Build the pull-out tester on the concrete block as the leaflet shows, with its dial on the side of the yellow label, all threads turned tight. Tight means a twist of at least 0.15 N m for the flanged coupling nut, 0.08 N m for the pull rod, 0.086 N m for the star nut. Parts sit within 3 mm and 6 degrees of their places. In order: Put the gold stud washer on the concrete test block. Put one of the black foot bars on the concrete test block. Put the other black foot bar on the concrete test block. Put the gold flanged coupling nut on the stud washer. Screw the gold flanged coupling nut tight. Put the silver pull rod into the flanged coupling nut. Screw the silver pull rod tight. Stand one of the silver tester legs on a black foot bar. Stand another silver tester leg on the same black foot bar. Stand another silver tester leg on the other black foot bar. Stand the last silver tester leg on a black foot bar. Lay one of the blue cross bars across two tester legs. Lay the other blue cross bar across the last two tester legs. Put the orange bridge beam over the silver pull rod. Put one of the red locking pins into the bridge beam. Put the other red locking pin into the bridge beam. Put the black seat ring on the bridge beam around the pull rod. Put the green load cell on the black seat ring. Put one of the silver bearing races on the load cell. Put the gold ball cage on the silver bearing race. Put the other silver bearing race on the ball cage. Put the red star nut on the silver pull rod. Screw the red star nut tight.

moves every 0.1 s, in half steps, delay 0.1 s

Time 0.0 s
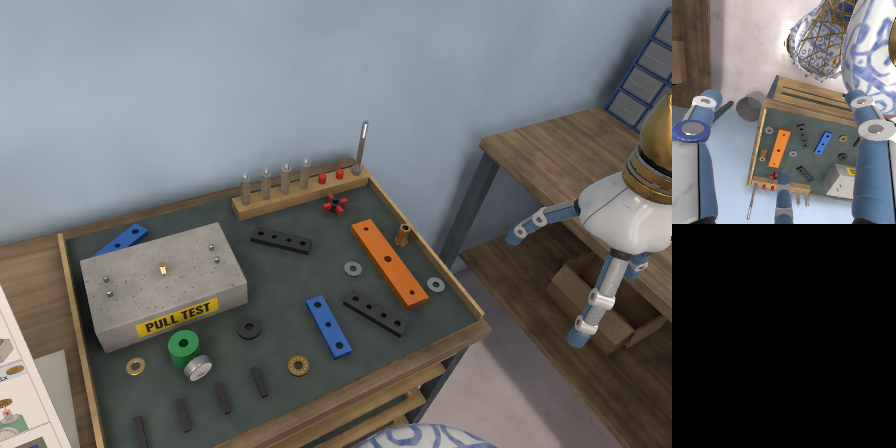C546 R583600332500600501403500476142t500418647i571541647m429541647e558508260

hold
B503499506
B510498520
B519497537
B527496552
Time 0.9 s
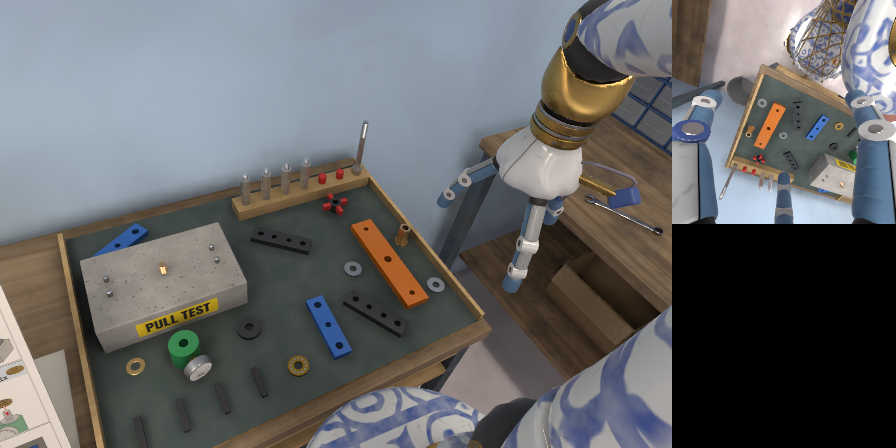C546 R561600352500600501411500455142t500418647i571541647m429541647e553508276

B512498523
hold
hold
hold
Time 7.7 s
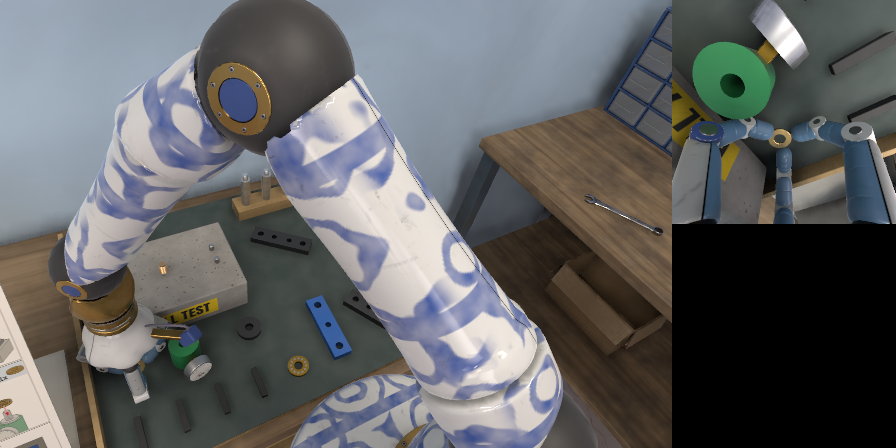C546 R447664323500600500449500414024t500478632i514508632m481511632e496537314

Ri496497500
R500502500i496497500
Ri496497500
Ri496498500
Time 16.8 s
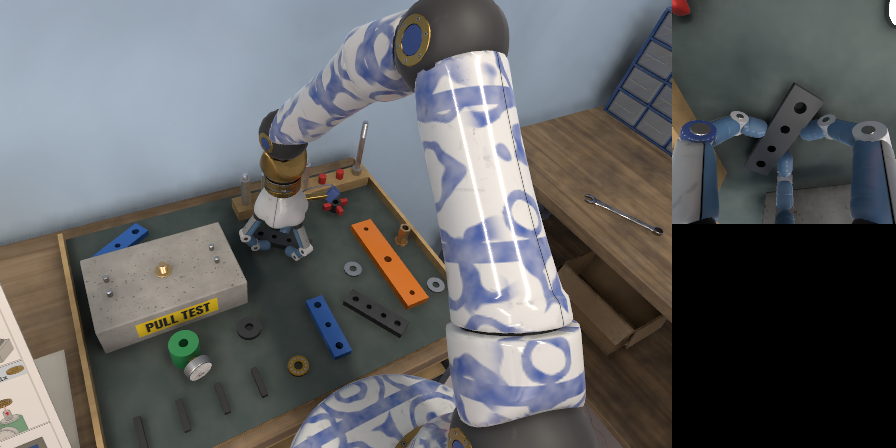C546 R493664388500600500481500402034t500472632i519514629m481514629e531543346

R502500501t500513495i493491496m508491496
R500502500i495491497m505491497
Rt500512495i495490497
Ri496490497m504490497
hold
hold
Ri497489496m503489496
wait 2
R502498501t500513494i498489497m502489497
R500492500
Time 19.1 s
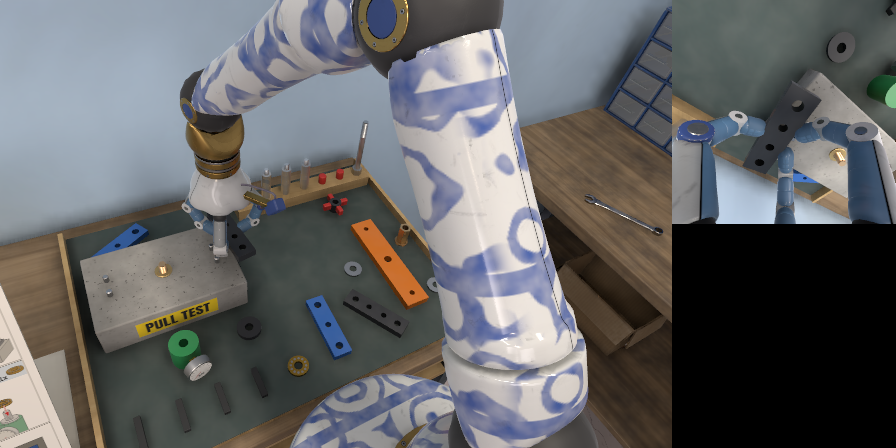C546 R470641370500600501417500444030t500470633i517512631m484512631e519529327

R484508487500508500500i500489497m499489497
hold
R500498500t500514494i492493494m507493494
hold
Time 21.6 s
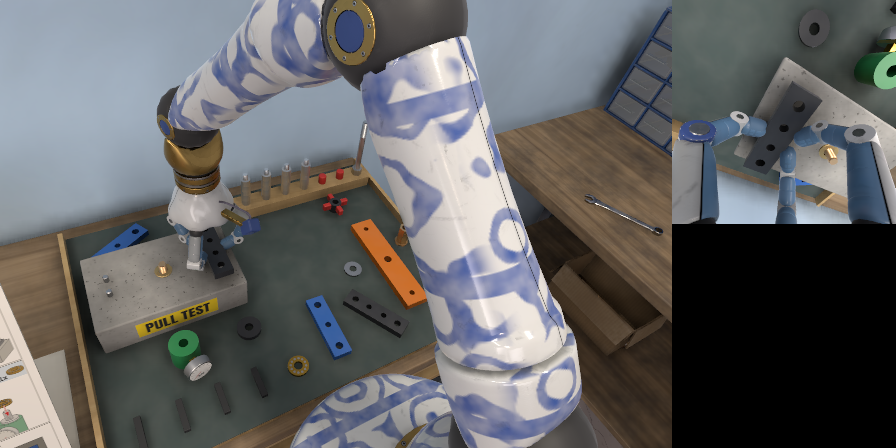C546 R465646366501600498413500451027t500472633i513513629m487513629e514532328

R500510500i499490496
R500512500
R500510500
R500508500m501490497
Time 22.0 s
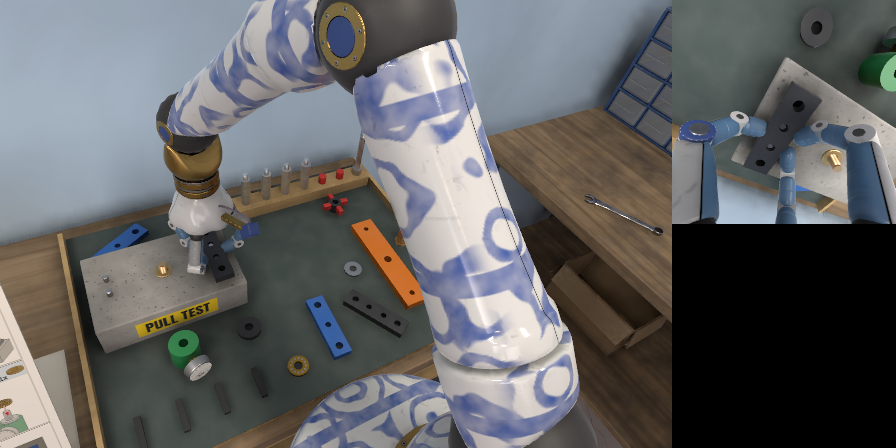C546 R465648366501600498413500451027t500471633i513513629m487513629e513533329

R500506500
R500498500
hold
hold
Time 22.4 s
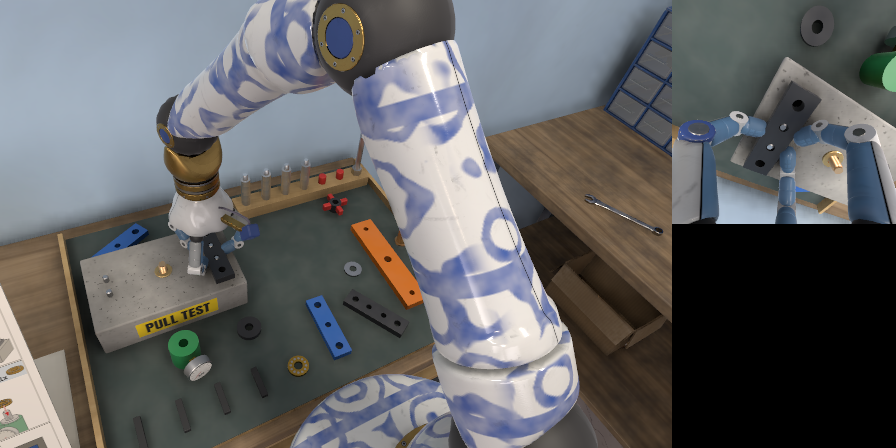C546 R465648366501600498413500451027t500471633i513512629m487513629e513533329

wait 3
Rt500508496i499496499m501496499
Rt500501500i500499500m500499500
R500496500t500499500i501500500m499500500
Rt500499502i502501500m498501500
R500496500t500499503i502501500m498501500
R500496500t500498504i503501500m497501500
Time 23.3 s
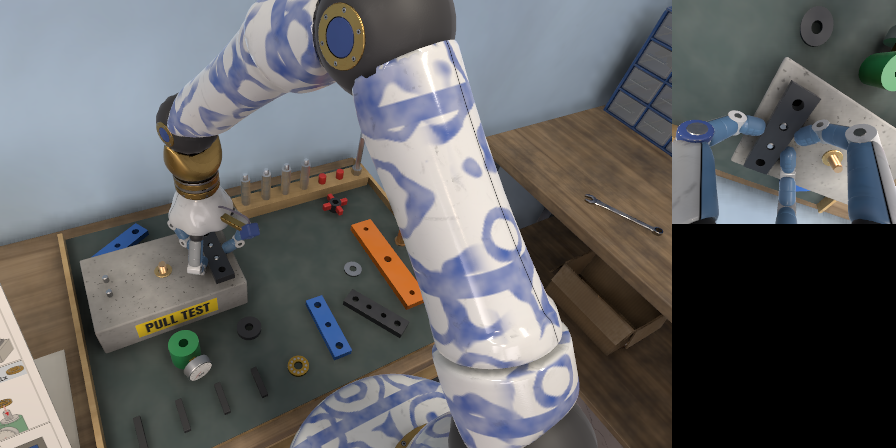C546 R465648366501600498413500451030t500469634i514513630m486513629e513533328

R500494500t500496505i503501500m497501500
R503490499t500497503
R507476499t500496502
R518464496500498500500t500500499i504501501m496501501
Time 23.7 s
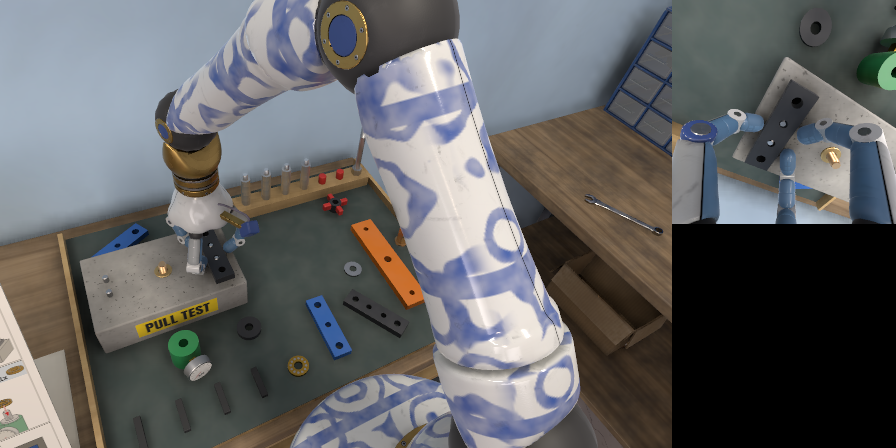C546 R465646366501600498413500451036t500466639i517514630m483515629e514533328

R552468490500490500500t500500498i508502503m491502503
R586480482500482500500t500501497i508502503m491502503
R606490479499476502500t500502496i506501502m493501502
R607496480500474500500t500502496i504500501
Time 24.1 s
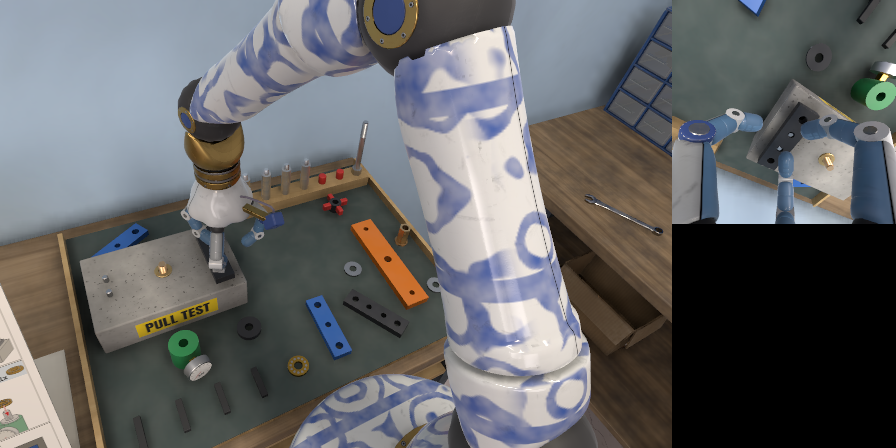C546 R476641364501600498416500445045t500466637i524516632m476516632e522526324

R607502480500474500500m498500501
R607506477500474500500
R608512478500474500500
R606516479500474500500
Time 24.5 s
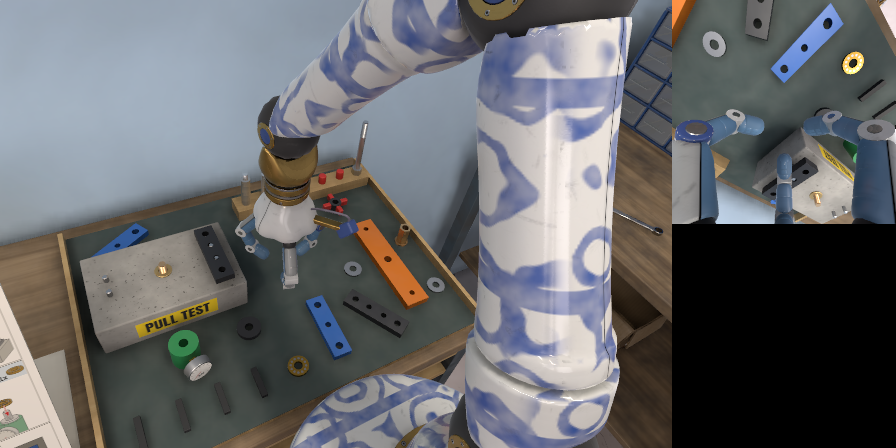C546 R499641360500600499428499430048t500468633i527516633m472516633e535518318

R605522481500476500500
R603528480501476498500
R590532482501480498500
R576536483500486500500
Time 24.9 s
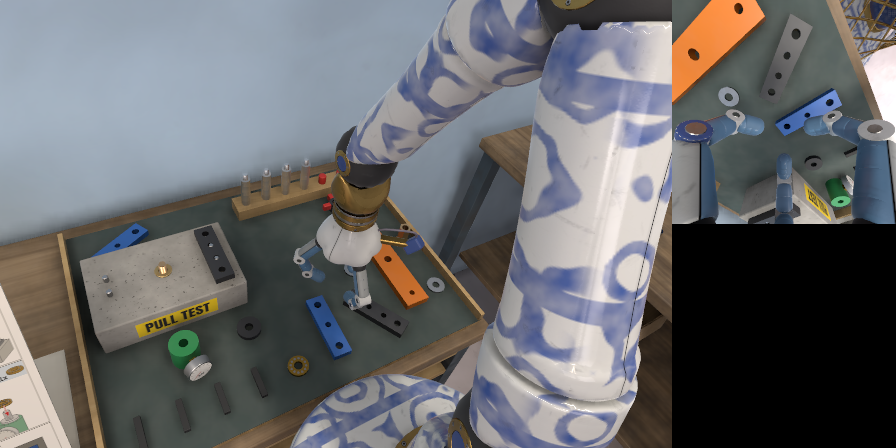C546 R524647355500600500444500417048t500468633i528516633m472516633e546516316

R556536490498492499500
R535530494
R516518495501500498500
hold
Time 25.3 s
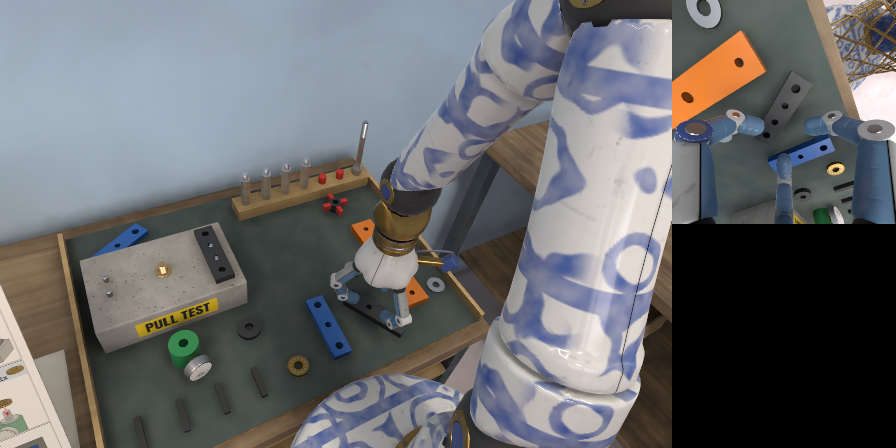C546 R534654353500600499449499414048t500468633i528516633m472516633e549518321

hold
hold
R501516503
R501534503
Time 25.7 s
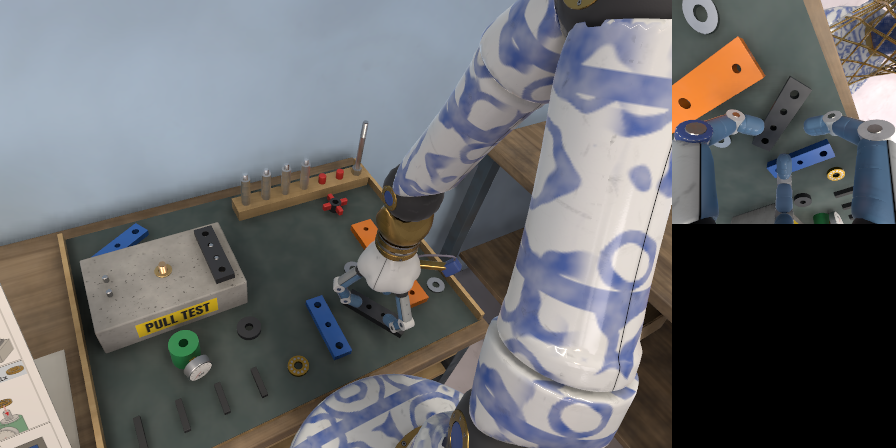C546 R535654353500600500448500414048t500468633i528516633m472516633e549518320

R501540503
R500534500500498500500
R500526500
R500518500
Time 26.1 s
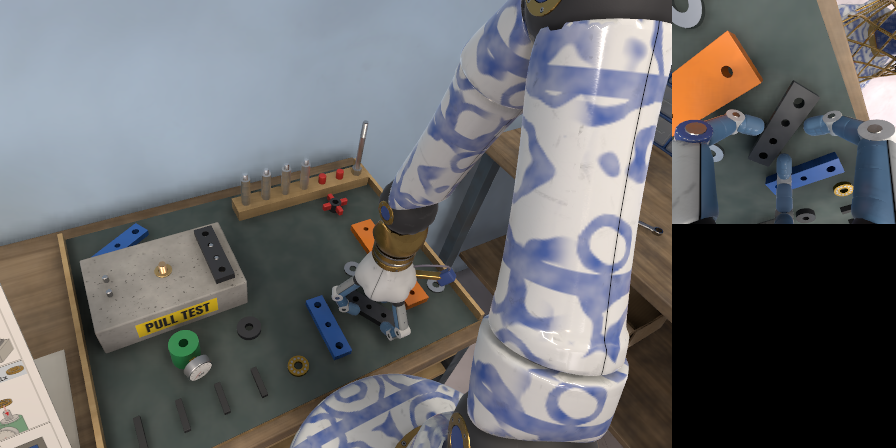C546 R535661354500600500449500414048t500468633i528516633m472516633e547523328

hold
hold
R500502500t500502500i498499500m502499500
Rt500508500i493496500m507496500
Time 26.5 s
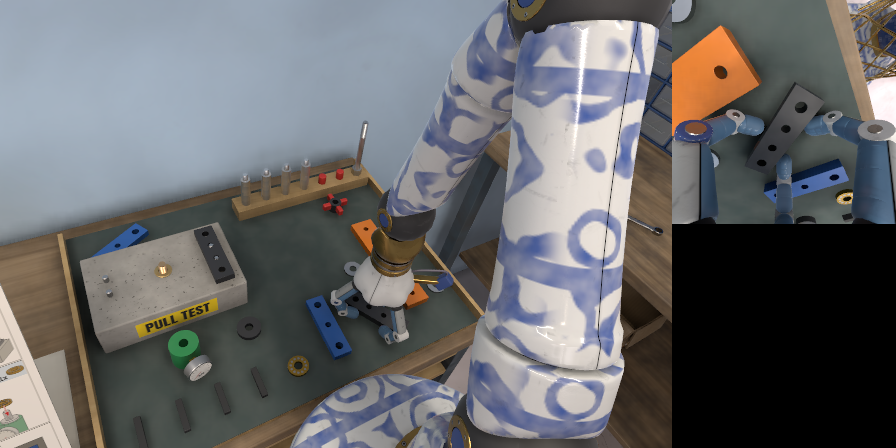C546 R535664354500600500449500414048t500468633i528516633m472516633e546524330

Rt500502500i498499500m502498500
Rt500503498i495497497m506497497
Rt500506496i490494494m510494494
Rt500509495i487492492m513492492
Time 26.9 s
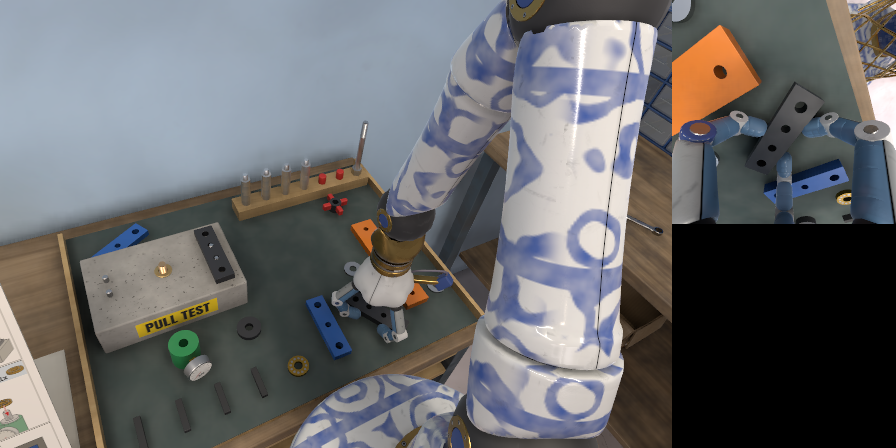C546 R535664354500600500449500414037t500472632i522514631m478514631e545524330

Ri491493494m508493494
Rt500513495i493491496m507491496
R502500501m505491497
R500502500i496490498
R500504500i496490497m504490497
hold
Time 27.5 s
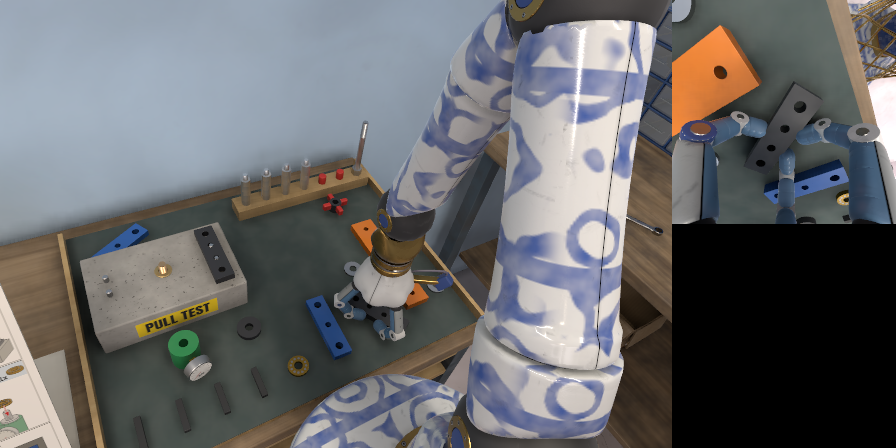C546 R535664354500600500449500414030t500472633i516513630m484513630e545524330

R500502500i497489496m503489496
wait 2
R502498501t500513493i498489497
R500490500i499488497m502489497
R494472499
R480452498500502500500
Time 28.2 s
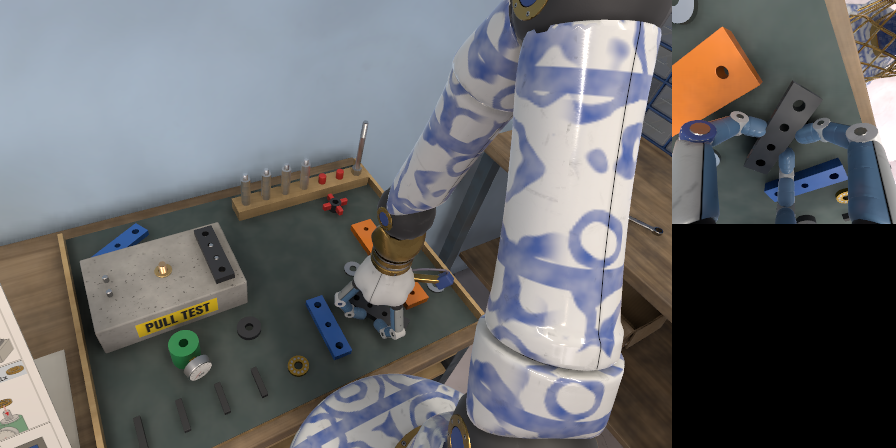C546 R534661354500600500449500414030t500471633i516512631m484513631e546522328

R458434497500506500500t500514492m500489496
R435426498500510500500
R415432496500512500500i500489496m500488497
R403444496500514500500
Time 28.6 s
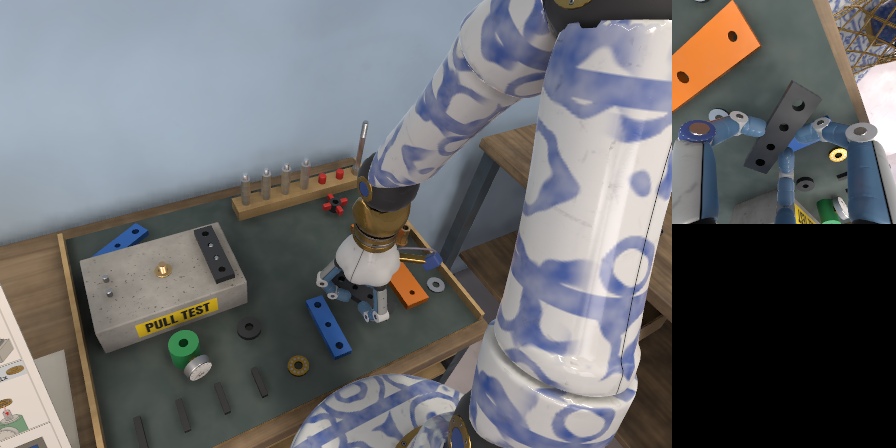C546 R522647353500600501444501417030t500471633i516512631m484512631e544516315

R399456496498516499500
R395464496499518502500t500514493i493493493m507493493
R393472495499518502500
R393476495500516500500
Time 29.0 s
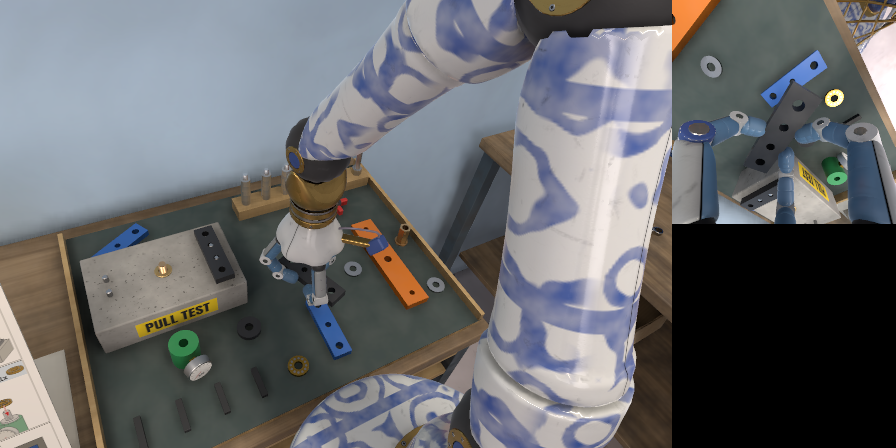C546 R502640352500600500435500424029t500471633i515512630m485513630e538515312

R390482496500516500500
R390486496499518502500t500513494i496491496m504491496
R391490494501518503500
R391494494502516501500
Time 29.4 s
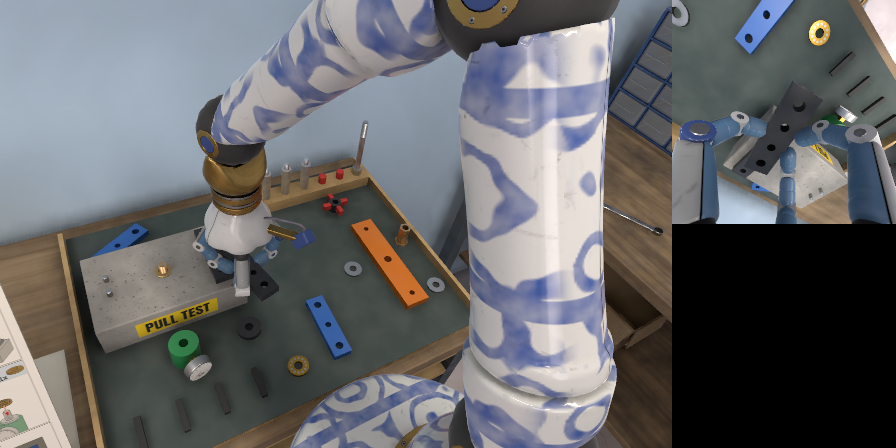C546 R479636351501600499425500433028t500472633i514513629m486513629e528518315

R391498494502516501500
R388502495501518503500
R389506493501518503500
R393510495499516502500
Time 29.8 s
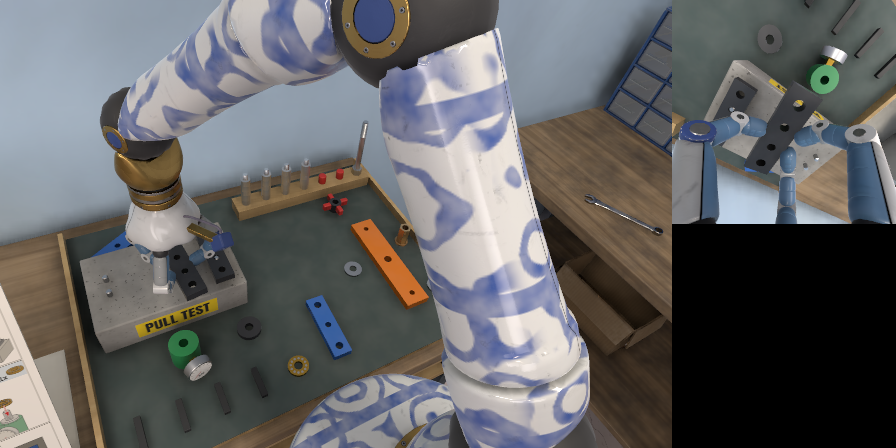C546 R452637349501600500417500445028t500472633i514513629m487513629e512528319

R402516495502512501500
R415522496502510501500t500513493i497490496m503490496
R436524496
R459520500501502503500
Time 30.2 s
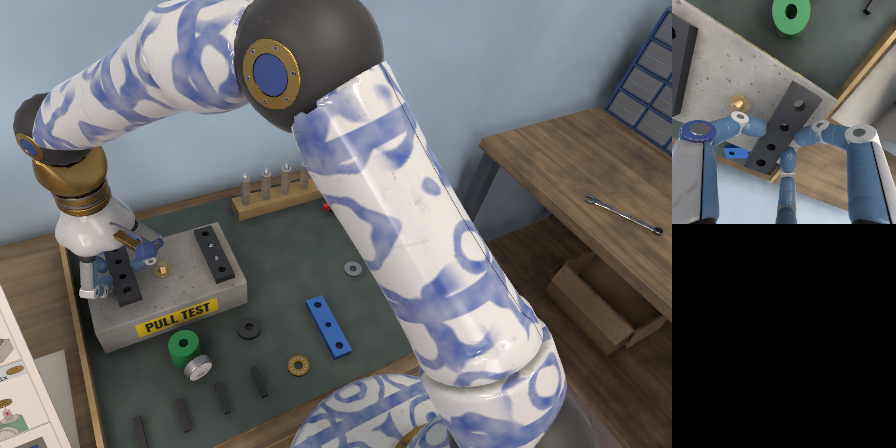C546 R434641348501600500413501451028t500472633i513513630m487513630e499539321

R481512501
R495502502
hold
hold
hold
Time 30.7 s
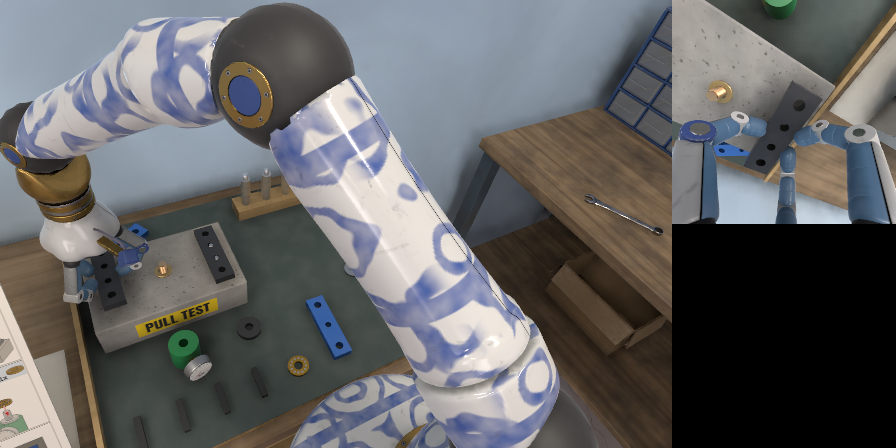C546 R431643348500600500413500451028t500472633i513513630m487513630e497540321

Ri498490496m502490496
R498500499
R497504496
R496506495497500501500
R496506495
R497508498498500499500
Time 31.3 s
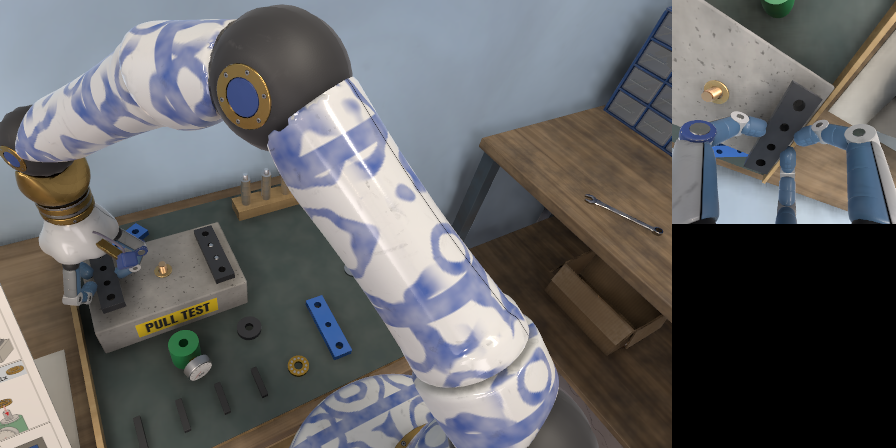C546 R431644347500600499413499451028t500472633i514513630m487513630e496541321

R498508499
R500510500t500514492i499490496m501489496
R502510501
R500510500
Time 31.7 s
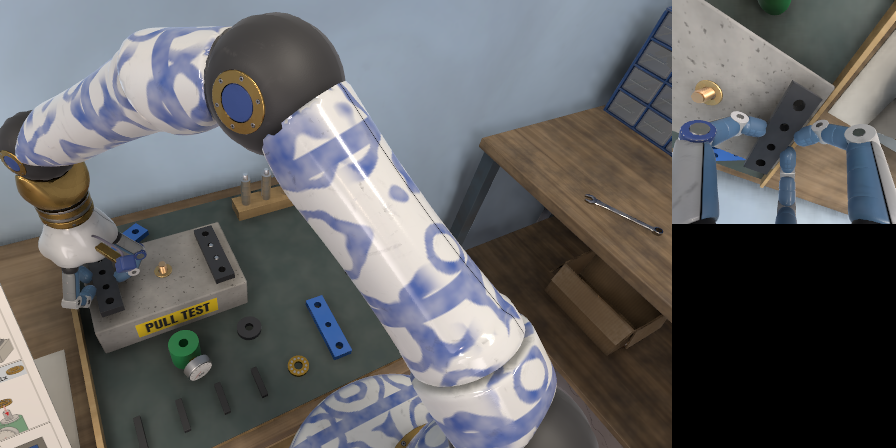C546 R430647347500600498413499451028t500472633i514513630m487513630e495543322

R500508500
R501508498
R501506498
R500498500i500490498m500489498
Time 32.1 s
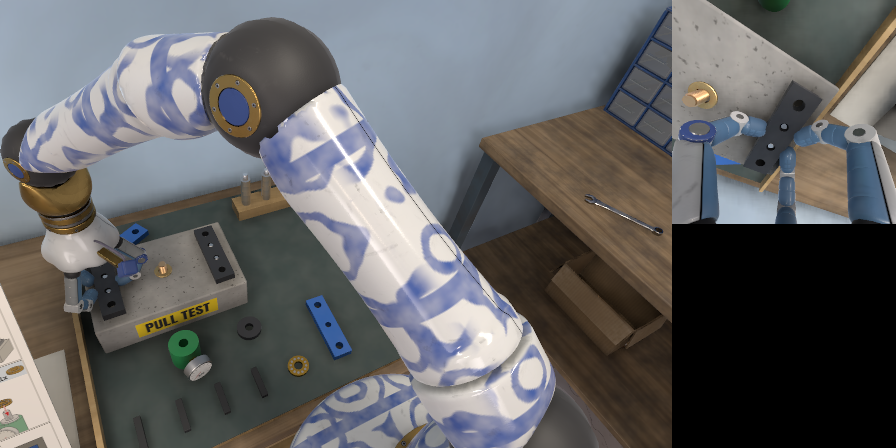C546 R430648347500600499413499451028t500471633i513513629m486513629e495544322

hold
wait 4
Rt500508496i499496499m501496499
R503498499t500501500i500499500m500499500
Rt500499500i501500500m499500500
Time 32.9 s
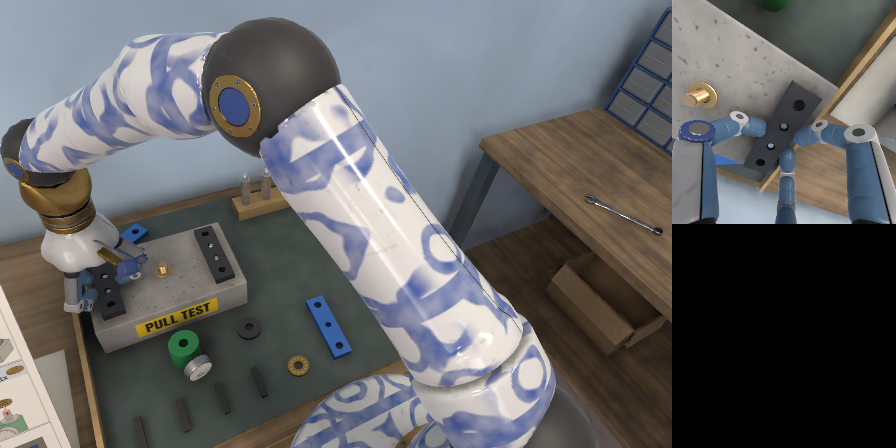C546 R430648347500600498413499451028t500471633i513513630m486513630e495544322

R500496500t500499502i502501500m498501500
R500496500t500499502i503501500m498501500
R500496500t500498504i503501500m497501500
R500494500t500496505m497501500
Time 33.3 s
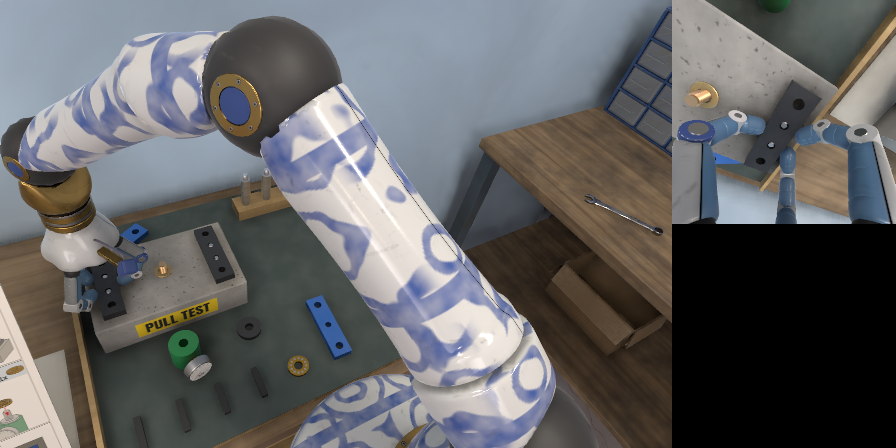C546 R430648347500600499413499451032t500469635i516514630m485514630e495543322

R502490501t500497503m498501500
R508476502t500496502i501501500
R517462507500502500500t500499499i504501501m496501501
R548458520500510500500t500501497i509502502m492502502
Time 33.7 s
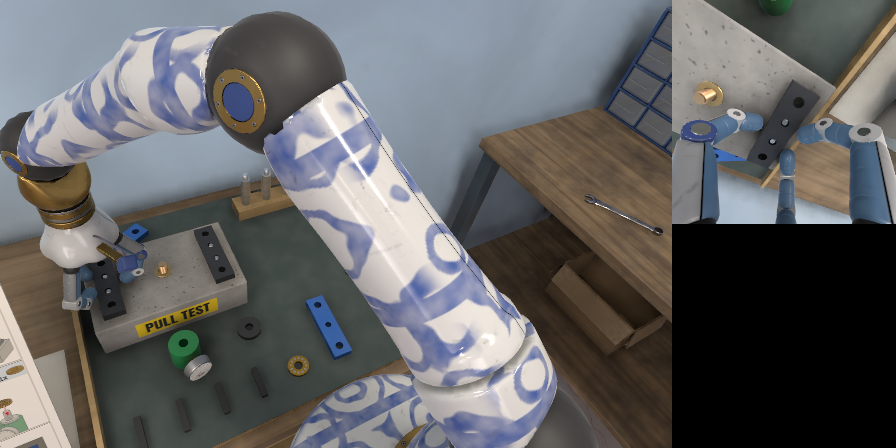C546 R431644347500600499413500451038t500465639i517515630m482515630e497540321

R580464533500518500500i509502502m492502502
R597474540500522500500t500502496i507501502m494501502
R601480540498524499500t500502496m496500501
R601486540499526497500
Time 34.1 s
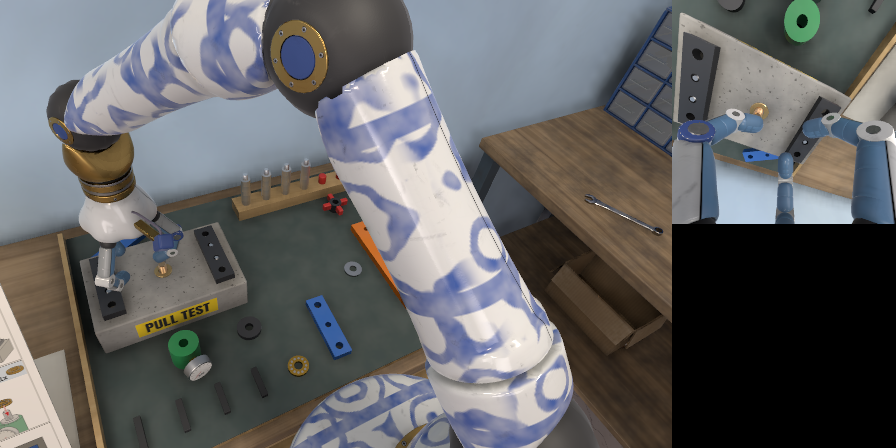C546 R445637353499600499408499461047t500467636i526516632m475516632e507532321

R601490540499528497500
R602492543501528498500
R602494543500526500500
R603496541498526499500
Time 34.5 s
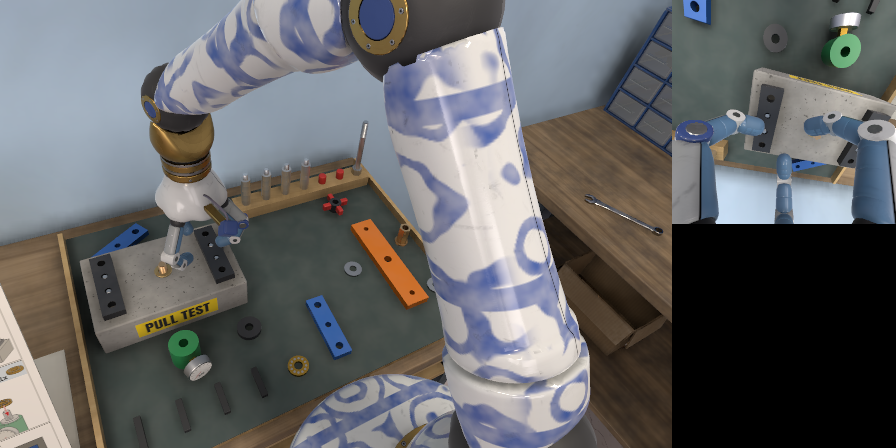C546 R467635362499600499402499480047t500468633i527516633m472516633e519525321

R603498541499526497500
R600500542501526498500
R601502540501526498500
R600504542501526498500
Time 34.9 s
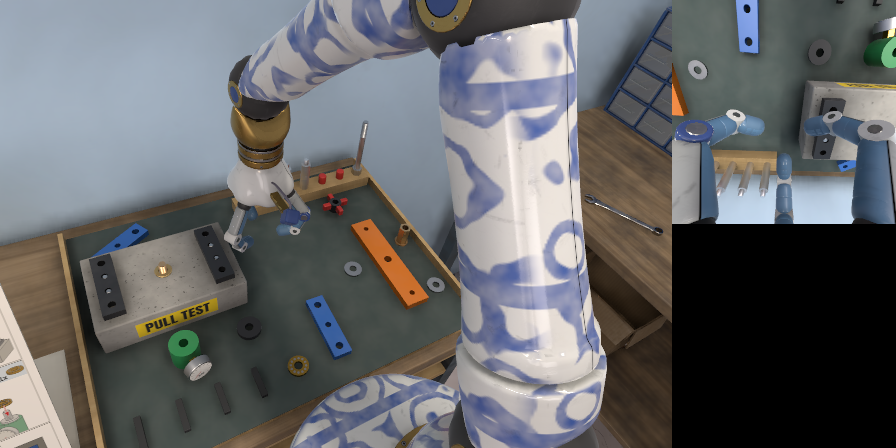C546 R491635373499600499400499502048t500468633i527516633m472516633e530521322

R602504543501526498500
R601506540500524500500
R601510540500524500500
R600512542501524498500
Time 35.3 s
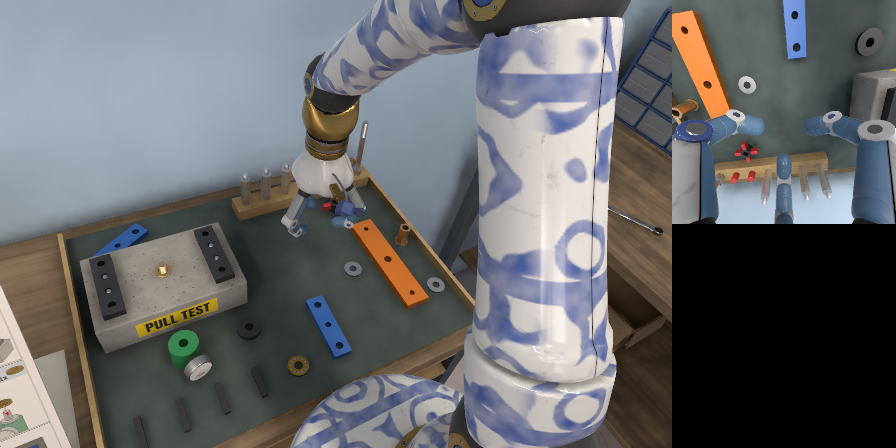C546 R513636382499600500402499520048t500468633i527516633m472516633e538521325

R600514542501526498500
R598518541501524498500
R597524540501522498500
R588528535500518500500
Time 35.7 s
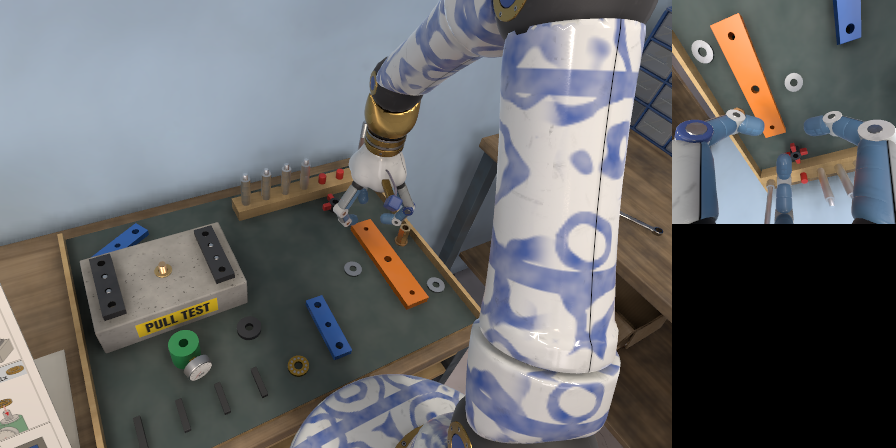C546 R532639390499600500407500536048t500468633i527516633m472516633e543524329

R576530531500512500500
R555528521501506498500
R533524514
R517514507
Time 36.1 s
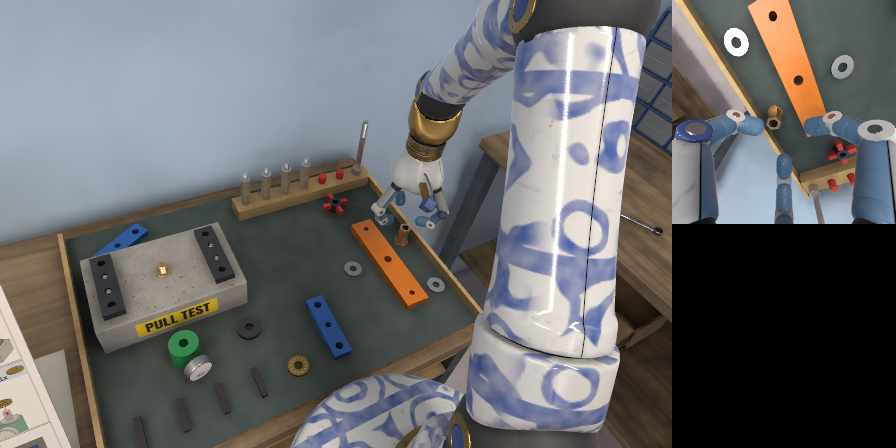C546 R549646397500600499411500545048t500468633i527516633m472516633e550529337

hold
R500500500
hold
R500502500t500502500i498499500m502499500
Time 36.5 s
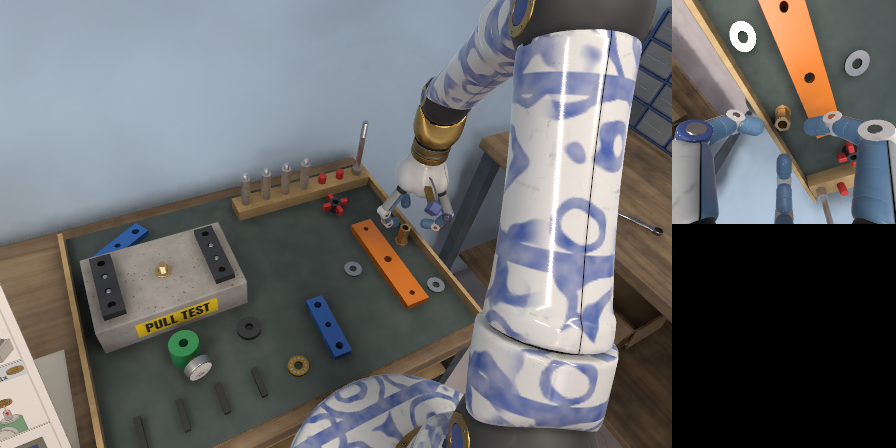C546 R550647397500600500411500545048t500468633i527516633m472516633e550530337

R502518501t500504500i496497500m504497500
R503536502500502500500i496497500m504497500
R502544501i496497500m504497500
R500540500t500502500i499500500m501500500
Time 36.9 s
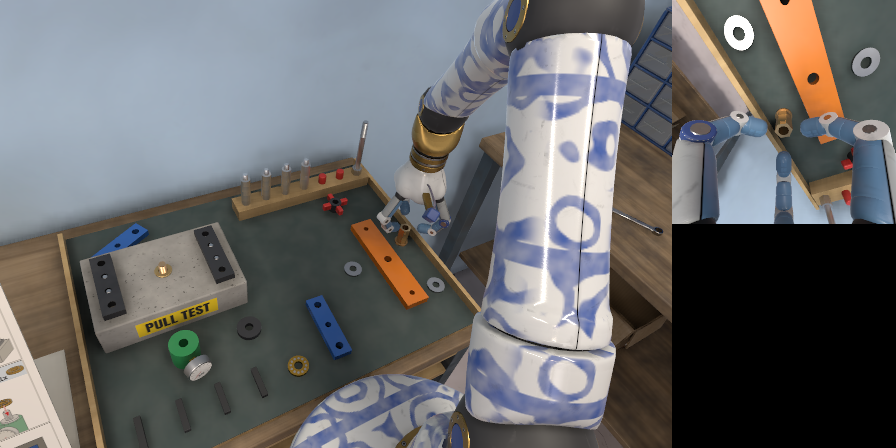C546 R550652398500600500411500545039t500472633i524514633m476514633e550532339

R501530498t500505499i496498498m504498498
R500518500t500502500i498499500m502499500
R500510500t500501499i497498499m503498499
Rt500505497i492495496m508495496
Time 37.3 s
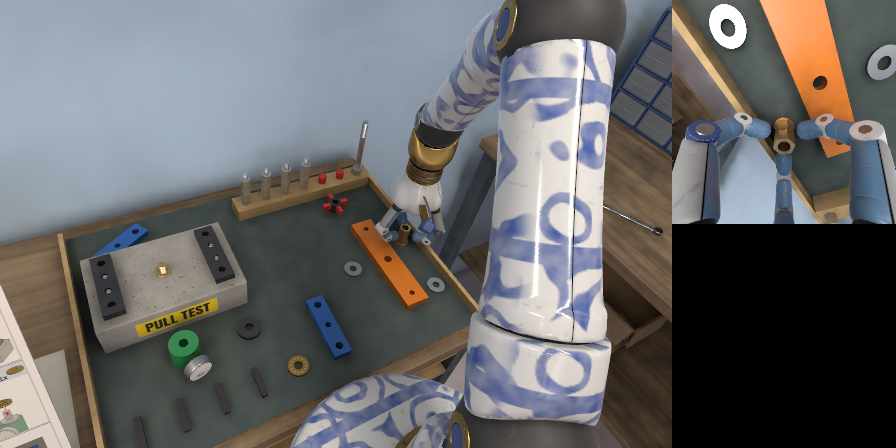C546 R550658398500600500411500545032t500475632i521512632m479512632e550536343

Rt500501500i499499500m501499500
Rt500503499i496498498m504498498
Rt500500502i500500503m500501503
Rt500503501i498499502m502499502
Rt500504501i498499502m502499502
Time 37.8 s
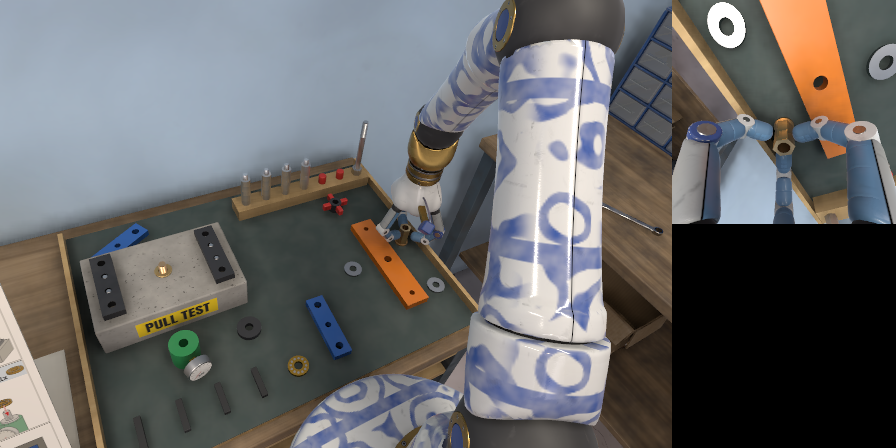C546 R550658398500600500411500545024t500478631i516509631m484510631e550536343

Rt500505500i496498500m504498500
Rt500504500i496497500m504497500
Rt500504500i499500500m504497500
Rt500500499i498499499m502499499
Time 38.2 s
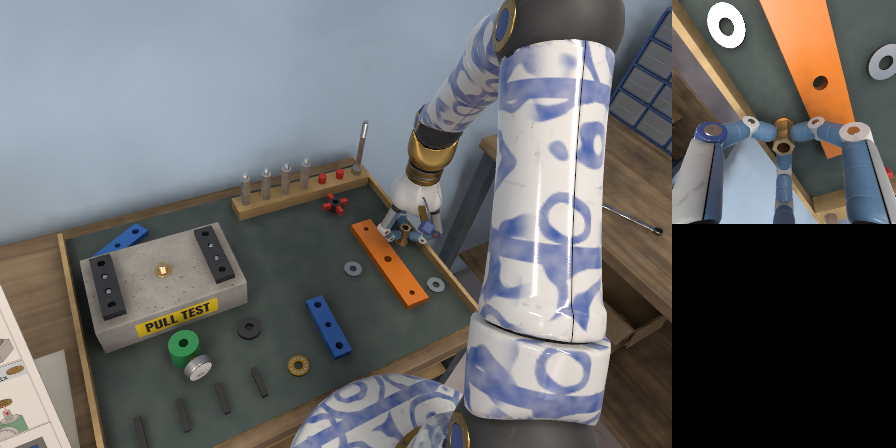C546 R550658398500600500411500545017t500483632i514508633m486508633e550535343

Rt500503497i494496495m506497495
Rt500504497i491495494m507496494
Ri492496495
hold
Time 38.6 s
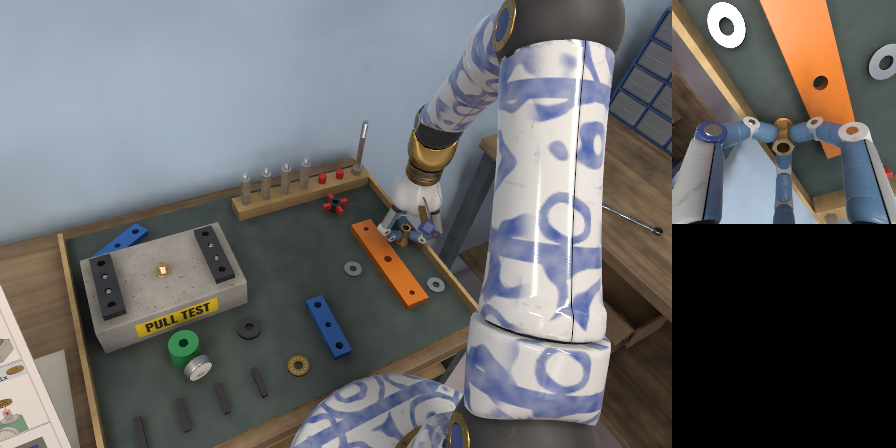C546 R550658398500600500411500545015t500483632i513507632m487507632e550536343

hold
R493478496i494496496
R482456492500498500500
R455442482502480501500
